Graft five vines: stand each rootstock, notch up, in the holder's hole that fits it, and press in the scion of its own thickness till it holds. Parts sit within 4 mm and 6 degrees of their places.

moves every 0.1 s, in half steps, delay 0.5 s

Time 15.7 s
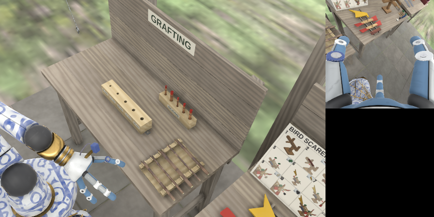C552 R468724349577556469461504408142t500418647i571541647m429541647e347687405

hold
Re504502506
Re509506518
Rt500501500i499499500m501499500e513506523
R510506505498492506500t500507500i494497500m506497500
R521512511493480512500t500512500i490494500m510494500
R527518515491472514500t500511500i490495500m510495500
R529522520489470515500t500509499i491495499m509495499e522464453
R531524522487468515500t500506500i491495500m509495500e534468468
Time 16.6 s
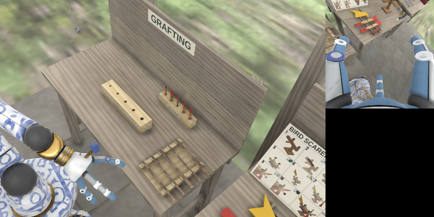C552 R468724349577556469461504408142t500418647i571541647m429541647e348688406

R533526522487468513500t500505500i491494500m509494500e537470474
R531528524487468513500t500505500i490494500m510494500e539472478
R529530524487468513500t500507500i490494500m510494500e539472474
R529532526485468513500t500508500i490494500m510494500
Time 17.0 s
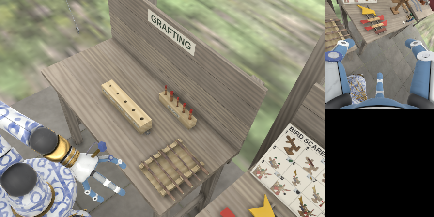C552 R473727352576561478476496403123t500430647i560535647m440535647e351682401

R527534527485468511500t500508500i490494500m510494500
R527534529485468511500t500508500i490494500m510494500
R525536529485468511500t500508500i490494500m510494500
R525536529485468509500t500509500i489494500m511494500
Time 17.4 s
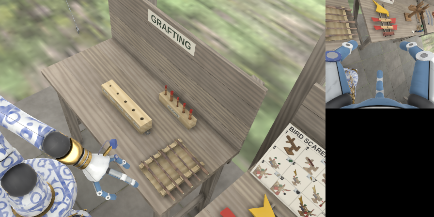C552 R480733357573568489501484401102t500437647i549528647m451528647e360676395

R522536531485468509500t500510500i489494500m511494500
R520538531485468509500t500512500i489494500m511494500
R518540533484468507500t500512500i495497500m505497500
R516540533484468507500t500512500i495497500m505497500
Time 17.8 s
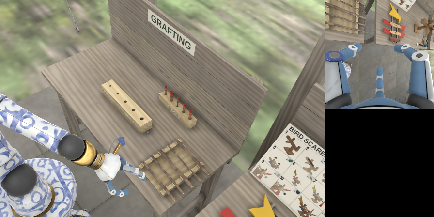C552 R486742364567574498527474407078t500447647i538522647m462522647e369670386

R516542533484468507500t500512500
R514542533486468507500t500505498i491495497m509495497
R512540535486468507500t500501500i499500500m501500500
R510540535484468505500t500502499i499499499m501499499
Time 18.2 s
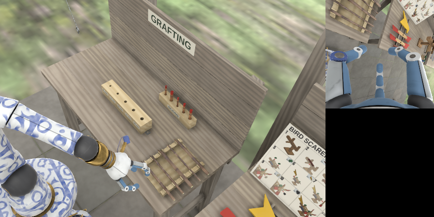C552 R491750371561579505550466420051t500460647i526515647m474515647e379666378

R510542533484466505500t500510497i492495496m508495496
R508542532486466503500t500502501i502501501m498501501
R506542532486468503500t500501500i498499499m502499499
R504542532484468503500t500497502i506504502m494504502
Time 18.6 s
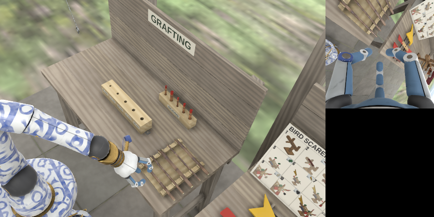C552 R494760378555583509570461440034t500471646i520512646m480512646e390664371

R504542532484466503500
R502540530484466503500
R500540530484466503500i502501501m498501501
R499538528484466501500
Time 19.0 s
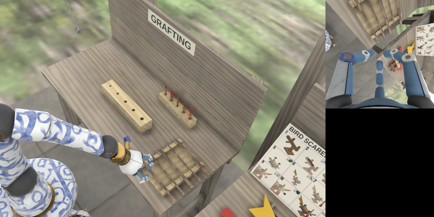C552 R496770386549586511583457465027t500476645i518510645m482510645e402665364

R499538528484466501500e542516502
R499536526486468501500
R499536524486468499500
R499538526486466499500
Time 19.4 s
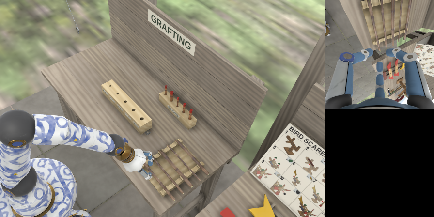C552 R497779393544589512590457493035t500474646i522513646m478513646e414668361

R501542526486466499500
R505542520486466497500
R507540518486466497500
R509542517490476497500
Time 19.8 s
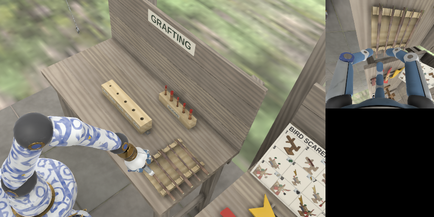C552 R497788399540591512589459521036t500474647i523513647m477513647e423671362

R513542513496486498500e535524528
R514536509498494498500e529522522
R512528503e521518521
R506516502e509510516
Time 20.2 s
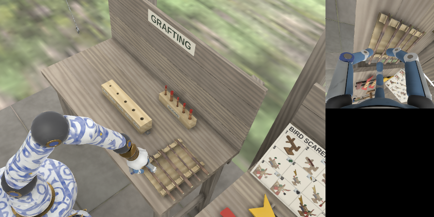C552 R497797404538592512579462549036t500474647i523513647m477513647e432675366

Re504504508
hold
hold
R500500500
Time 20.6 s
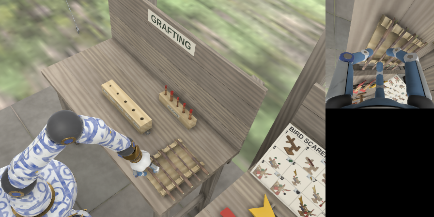C552 R500806407538592512573463557036t500474647i523513647m477513647e439681372

hold
hold
R510514501
R518530501
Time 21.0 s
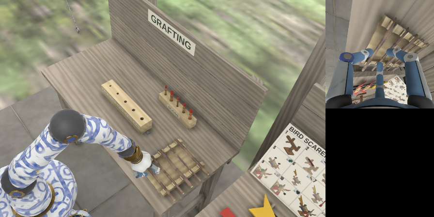C552 R501807407538592512573463557036t500474647i523513647m477513647e441682374

R520538503e527526519
R516534505500502498500
R514528503
R510520503
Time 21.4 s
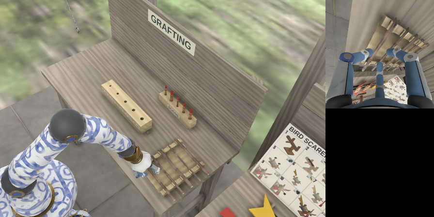C552 R501808407538592512573462557036t500474647i523513647m477513647e441682374

hold
R502500500
R500500500
Rt500503500i498499500m502499500
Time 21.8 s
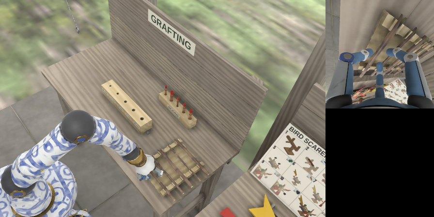C552 R505816408538592512573462557036t500474647i523513647m477513647e447688378

Rt500505500i496497500m504497500
hold
Rt500505500i496497500m504497500
Rt500505500i496498500m504498500
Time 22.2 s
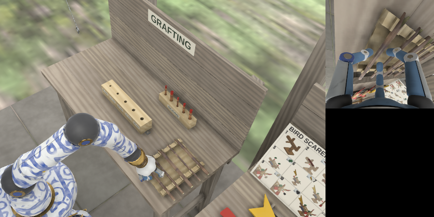C552 R506818408539591512573462557036t500474647i523513647m477513647e449690377

Rt500505500i495498500m505498500
Rt500505500i495498500m505498500
Rt500499500i495497500m505497500
Ri496497500m504497500
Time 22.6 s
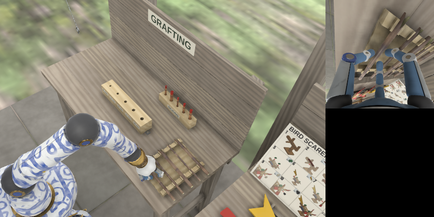C552 R506818408539591512573462557028t500478646i519511647m481511647e449690377

Ri495497500m505497500
Ri495497500m505497500
Ri495497500m505497500
Ri495497499m500500499
